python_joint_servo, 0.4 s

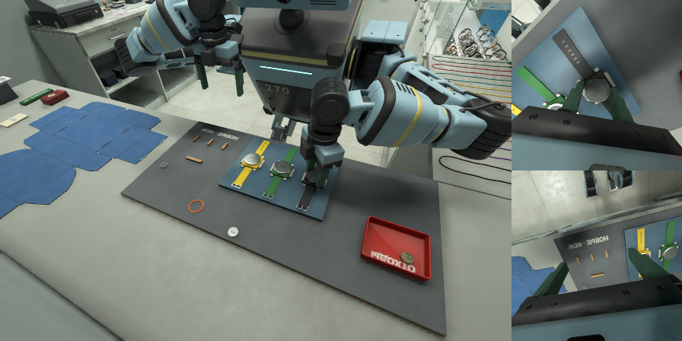R joints 128 31 -57 126 -63 115 -78, 341 -130 180, 0 0 -100, 0 100 0, 110. L joints 118 46 -75 120 -86 102 -153, 441 192 47, 0 0 -100, 72 69 0, 46. Torso joints 326. Base. Camera 869 262 493, -61 -35 -71, -45 89 -5
right.servo_j([2.239, 0.539, -0.997, 2.191, -1.102, 2.010, -1.358])
right.gripper.move(0.110)
left.servo_j([2.068, 0.809, -1.307, 2.093, -1.503, 1.776, -2.665])
left.gripper.move(0.046)
torso.move(0.326)
base.move(0.000, 0.000, 0.000)

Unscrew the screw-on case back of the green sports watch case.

left.servo_j([2.068, 0.808, -1.307, 2.092, -1.503, 1.779, -2.687])
left.gripper.move(0.061)
